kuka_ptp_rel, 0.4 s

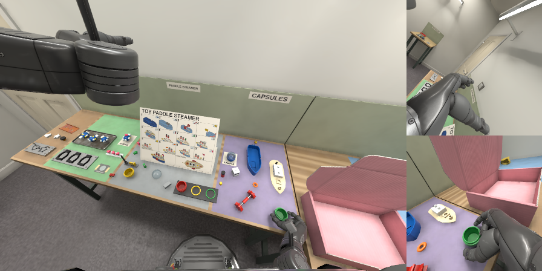R joints -48 11 -2 125 -52 -47 140, 231 -336 24, 73 8 -67, 10 -99 0, 39, tips 15 9 124, 15 84 125, 6 43 74, -10 40 66, -21 39 60. L joints 139 38 -114 129 -135 115 11, 462 234 601, 100 3 -9, 2 -100 -6, 96, tips 15 12 123, 21 -106 124, 4 -106 125, -13 -107 122, -28 -104 102. Torso joints 383. Base. Head -1 46. Camera 69 -1 677, 70 -1 -72, -1 -100 0

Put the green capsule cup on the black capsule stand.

R: GRIP(28.1)
R: SET_thumb({thumb_x 0.1, thumb_y 4.8, thumb_z 0.0})
R: SET_index({index_x 0.0, index_y -6.8, index_z 0.0})
